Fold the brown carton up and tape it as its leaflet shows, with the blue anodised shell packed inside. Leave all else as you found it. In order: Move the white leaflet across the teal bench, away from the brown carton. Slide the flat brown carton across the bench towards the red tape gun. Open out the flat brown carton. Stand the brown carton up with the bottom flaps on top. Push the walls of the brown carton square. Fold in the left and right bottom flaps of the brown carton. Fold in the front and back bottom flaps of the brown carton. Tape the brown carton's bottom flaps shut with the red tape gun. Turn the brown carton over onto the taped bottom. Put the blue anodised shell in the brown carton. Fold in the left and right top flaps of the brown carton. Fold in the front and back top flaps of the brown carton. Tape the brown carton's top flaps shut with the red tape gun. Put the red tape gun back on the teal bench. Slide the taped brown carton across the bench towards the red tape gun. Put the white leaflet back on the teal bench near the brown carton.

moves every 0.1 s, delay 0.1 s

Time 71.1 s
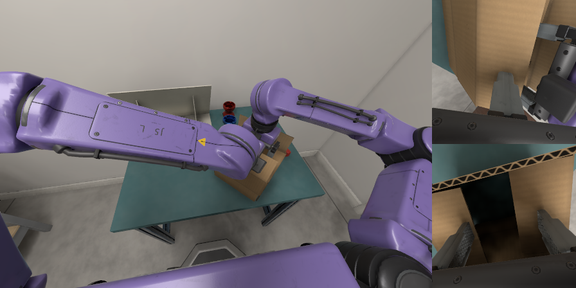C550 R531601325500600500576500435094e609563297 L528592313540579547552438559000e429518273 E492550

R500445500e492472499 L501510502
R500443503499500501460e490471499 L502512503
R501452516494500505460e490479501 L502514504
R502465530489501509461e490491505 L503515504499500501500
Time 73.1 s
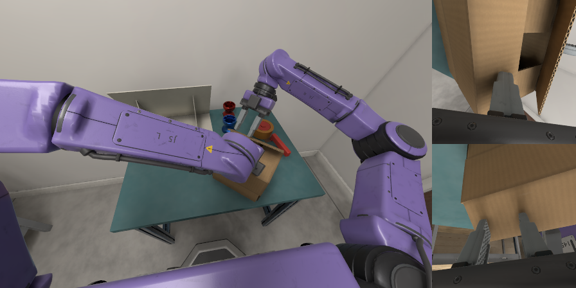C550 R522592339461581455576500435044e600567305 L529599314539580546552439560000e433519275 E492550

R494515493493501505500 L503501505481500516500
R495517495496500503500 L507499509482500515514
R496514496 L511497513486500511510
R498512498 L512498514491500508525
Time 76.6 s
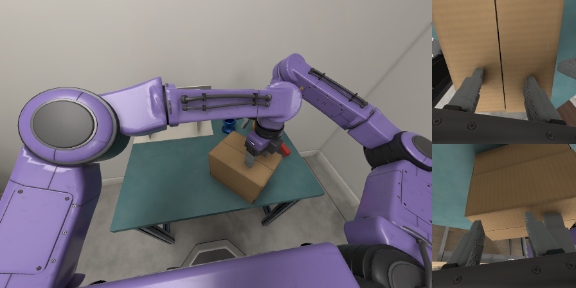C550 R533594344459585466574509434060e607570300 L532600318500600500580500561060e454536288 E492550

R552527535531468489500
R550529535531469490500
R549531535531469490500e517527483 Le501502501
R548532535531470490500 Le498505503
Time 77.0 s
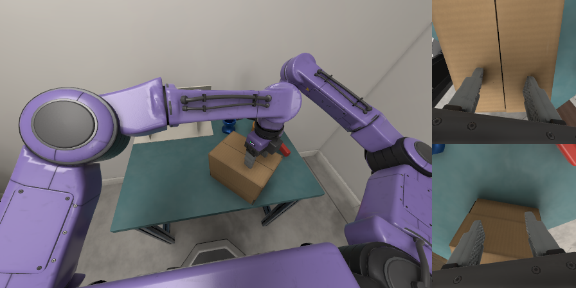C550 R550602355479597488594517472060e609574298 L532600318500600500580500561060e454536288 E492550

R547533535531470490500
R544533533530471491500e525516467
R537538528525475492500
R528541521519481494500
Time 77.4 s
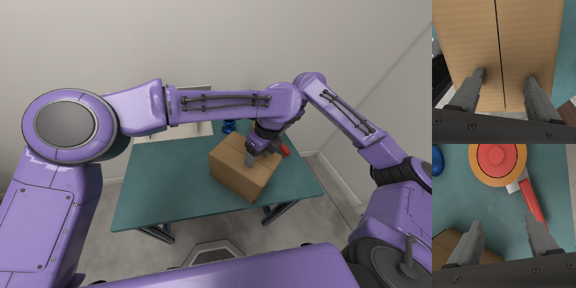C550 R566613367489598518599509511060e616582290 L532600318500600500580500560060e454537288 E492550

R516533513511489496500
R507518507506495498500
hold
R500501500
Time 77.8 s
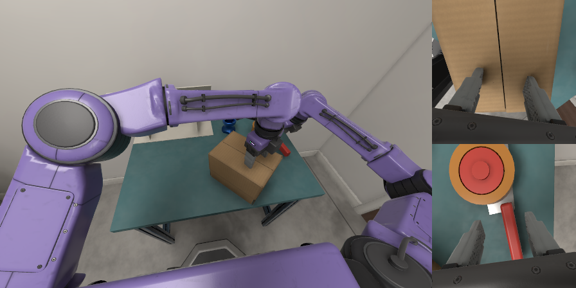C550 R574624372490594532596500529060e621584283 L532600318500600500580500560060e454537288 E492550

hold
R501503501
R502519506500498500500
R503537510500495500500
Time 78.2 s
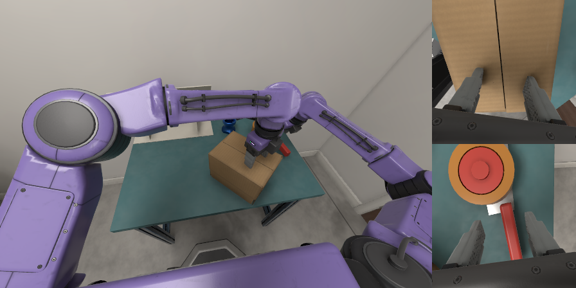C550 R574624372490594533596500529060e621584282 L532600318500600500580500560060e454537288 E492550

R502548509
R501546505500497500500
R500532502
hold
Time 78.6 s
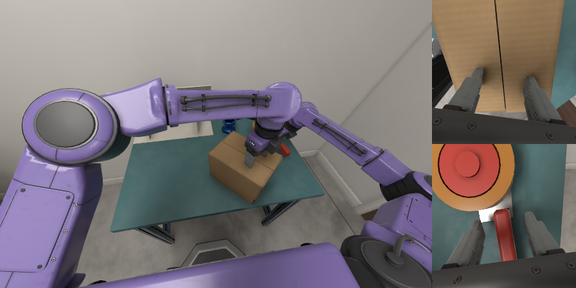C550 R575638375489594532594500533060e620587283 L532600318500600500580500560060e454537288 E492550

hold
R500501500
hold
R500500500500500500460
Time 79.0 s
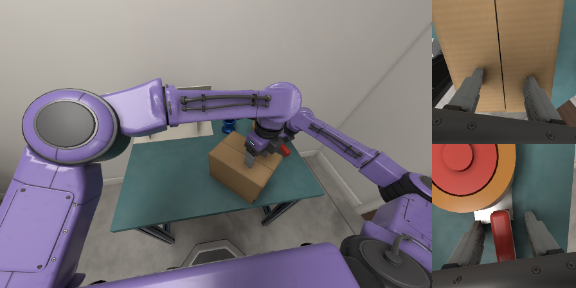C550 R575641375489594533594500534060e620588283 L532600318500600500580500560060e454537288 E492550

R500500501500500500460e499504500
R500500501500500500460
R500501501500500500490
R500500501500500500490
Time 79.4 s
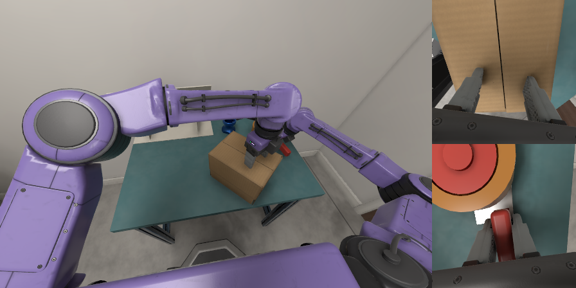C550 R575642375489594533594500534026e620589283 L532600318500600500580500560060e454537288 E492550

R500500501500500500490
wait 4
R499485500
R499472500
R499471501
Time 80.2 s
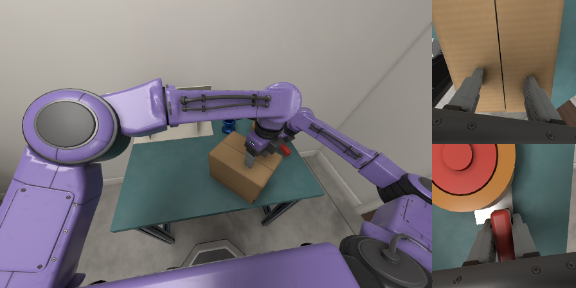C550 R575641375489594532594500534026e620589283 L532600318500600500580500560060e454537288 E492550

R499482500
R499493500
hold
hold
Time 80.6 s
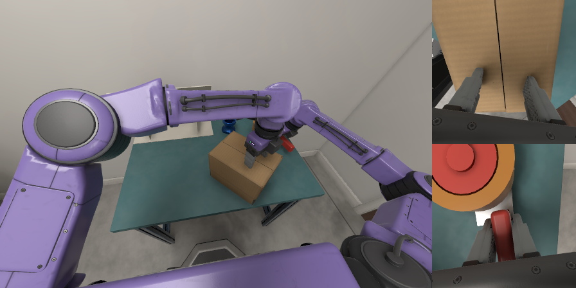C550 R575634375489594532594500534026e620587283 L532600318500600500580500560060e454537288 E492550

hold
hold
R499499501501500501500
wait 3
R494486499499502501500
R487473497497504502500
R475461493492508503500
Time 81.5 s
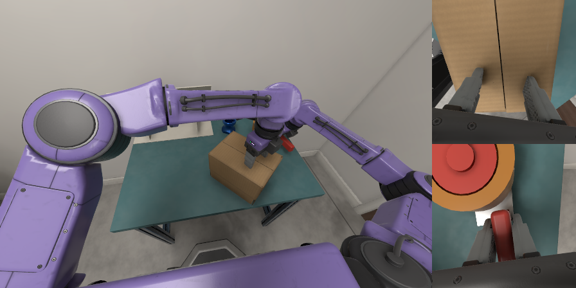C550 R574632374489594531595500533026e619586284 L532600318500600500580500560060e454537288 E492550

R465458489487511504500e480494529
R458457487483513505500
R455457486481514505500
R454456486479514505500
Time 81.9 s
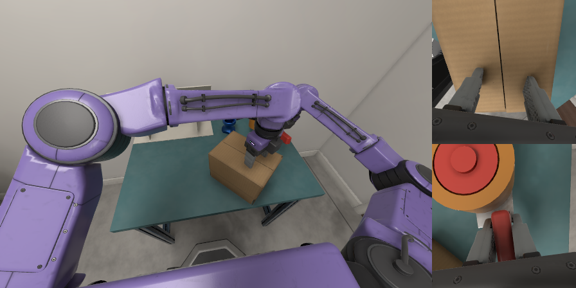C550 R564620371488597520597507521026e615584291 L532600318500600500580500560060e454537288 E492550

R453457485478514505500
R452457485478514505500
R451458485478515505500
R450457485477515505500
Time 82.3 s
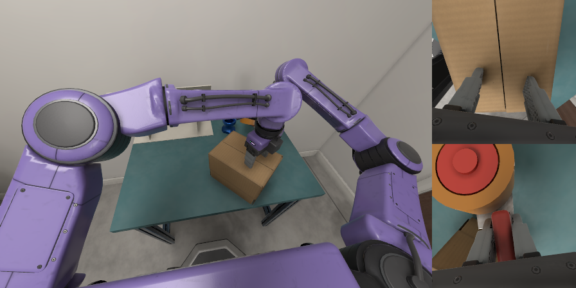C550 R546603365483598493599517499026e601572305 L532600318500600500580500560060e454537288 E492550

R449458486476514506500e460468520
R447459487476514506500e457471518
R446460488476513507500e456474515
R445461488476513507500e455476513
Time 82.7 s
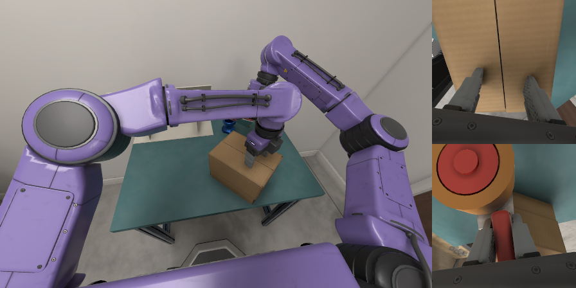C550 R531591361475592471596519479026e590564310 L532600318500600500580500560060e454537288 E492550

R445462488476513507500e455480510
R445464488475513507500
R445464487474512507500
R447465487473512506500
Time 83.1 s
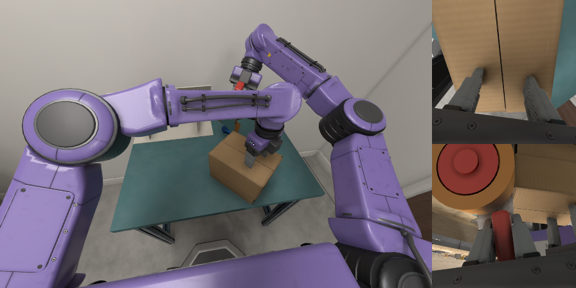C550 R512578356462578450590517459026e574556314 L532600318500600500580500560060e454537288 E492550

R449466485472512505500
R455468484472512503500
R462473484473510501500
R475488486479508500500
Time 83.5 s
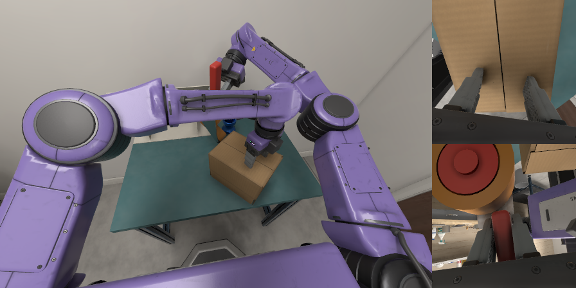C550 R493565350448552432581503441026e559555315 L532600318500600500580500560060e454537288 E492550

R488503488486505500500
R497510493493503500500
R501507497
hold
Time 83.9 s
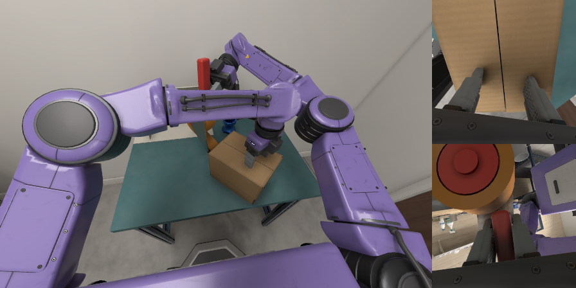C550 R488565346444540427577492437026e562557316 L532600318500600500580500560060e454537288 E492550

L498506499
hold
hold
R501501499503499498500
R501502497506497495500
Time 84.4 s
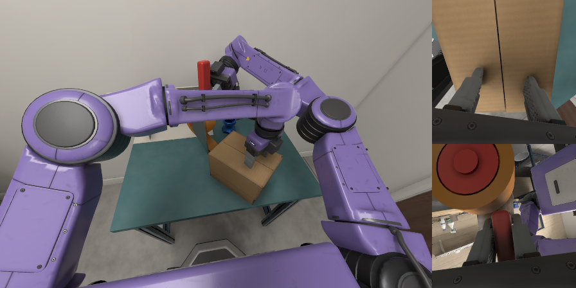C550 R488566346444541427577492437026e562557316 L532600318500600500580500560060e454537288 E492550

R501503496509497493500
R500503495509497492500
R501503497506498495500
R501501499
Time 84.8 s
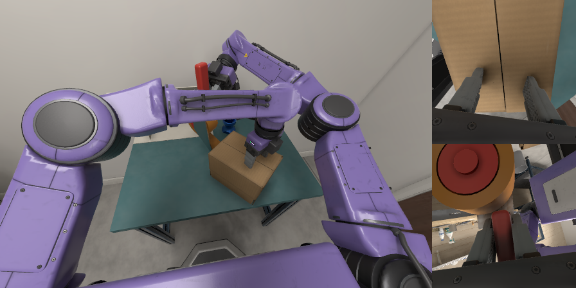C550 R488567345450551430578492438026e562554315 L532600318500600500580500560060e454537288 E492550

hold
hold
R500499501500500500500
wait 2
R503500498
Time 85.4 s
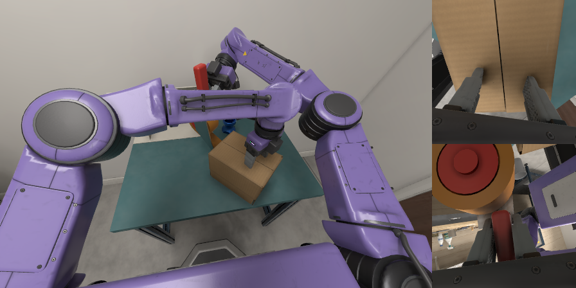C550 R489567344452554430579491439026e561553315 L532600318500600500580500560060e454537288 E492550

R507501495
R510500492e520502499
R511500491
R509499493
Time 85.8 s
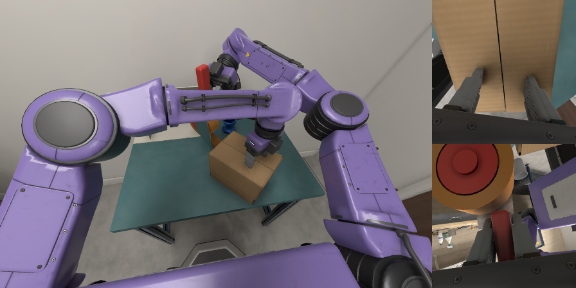C550 R490567343451554431579494439026e566553314 L532600317500600500580500560060e454537288 E492550

R506498496
R503492498
R502486498
R501482498
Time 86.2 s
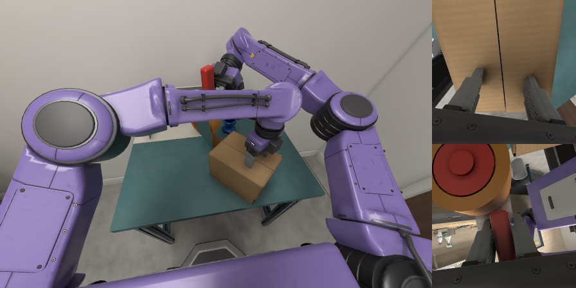C550 R492566342451554432579494439028e569553314 L532600317500600500580500560060e454537288 E492550

R501480498
R500480499
R499480499
R498481500
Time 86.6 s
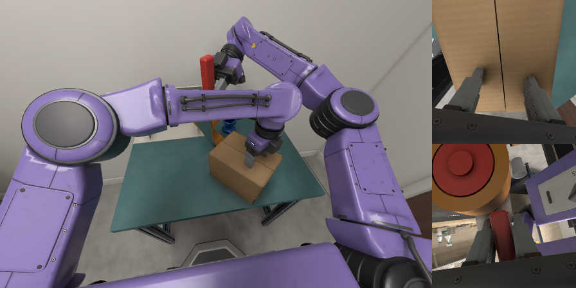C550 R492560342451554431579494439028e566550313 L532600317500600500580500560060e454537288 E492550

R498481501
R499483500
R502486499
R505493496
